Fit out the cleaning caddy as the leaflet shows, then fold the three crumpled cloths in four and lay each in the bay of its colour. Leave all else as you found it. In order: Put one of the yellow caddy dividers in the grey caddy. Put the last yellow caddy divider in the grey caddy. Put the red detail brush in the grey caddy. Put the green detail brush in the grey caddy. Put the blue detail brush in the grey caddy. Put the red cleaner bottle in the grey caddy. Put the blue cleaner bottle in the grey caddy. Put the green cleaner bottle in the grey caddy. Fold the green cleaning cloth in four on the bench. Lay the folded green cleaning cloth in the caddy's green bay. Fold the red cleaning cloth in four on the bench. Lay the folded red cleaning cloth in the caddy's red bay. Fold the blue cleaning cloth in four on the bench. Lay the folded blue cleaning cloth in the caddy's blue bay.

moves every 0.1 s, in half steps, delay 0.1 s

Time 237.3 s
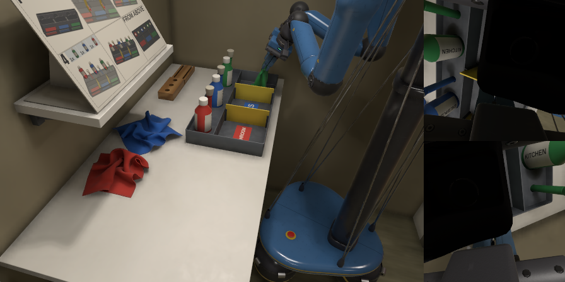C538 R567639580458591500412459523010e658609542 L561639558463591521588541478007e591608470

R535462493497498487500 L535464493497500487500
R539470491496500486500 L539470491496500486500
R543478489497500485500 L543478489496500486500
R549486488497500485500 L550486487496500486500
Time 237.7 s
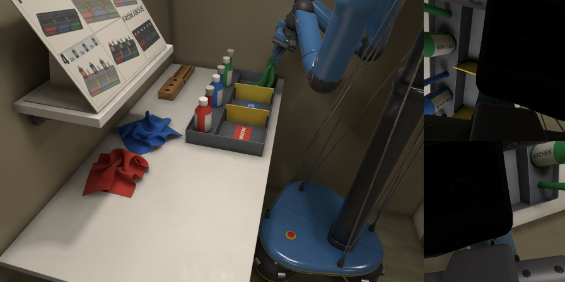C538 R575631578466594498408468523010e656609542 L569631556472594518592532477007e591607472

R553494487494500485500 L553492487494500485500
R550500487496500486500 L550500487494500485500
R543508489497500487500 L543506489496500486500
R536520491497500487500 L536516491497500487500
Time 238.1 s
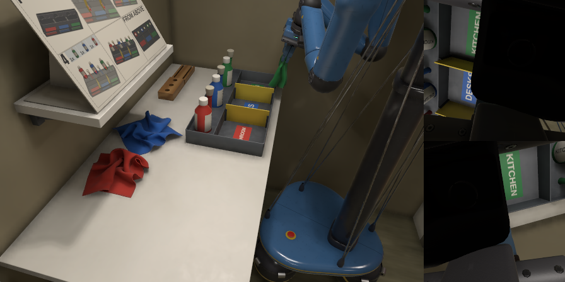C538 R586629576477597495405478524010e659609540 L580629554482597515595521476007e592607473

R530526491497500487500 L530524491497500487500
R522524495498500490500 L524526494498500490500
R517522496498500493500 L517524496498500493500
R511518496498500496500 L510520498499500494500
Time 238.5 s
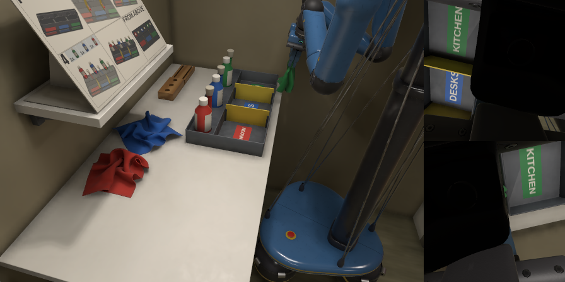C538 R592634574485599493404487524009e662608538 L587634552490599513596513476007e593608471

R507512498500500497500 L507512498
hold
hold
L500500500
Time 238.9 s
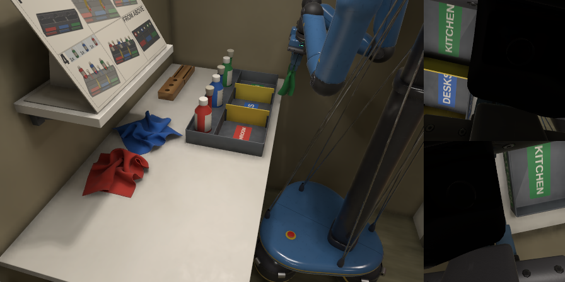C538 R594637574488599493404490525009e664608537 L588637551492599513596511476006e593608469

hold
hold
hold
R496502502 L496502502
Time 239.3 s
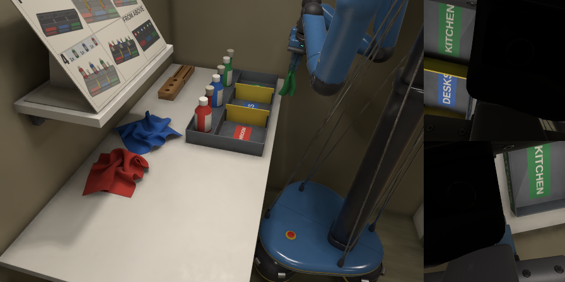C538 R594637574488599493404490525009e663608537 L588637551492599513596511476006e593608469

R492504504 L492504504
R486506504 L486506504
R479510506 L479510506
R471512510 L471512510
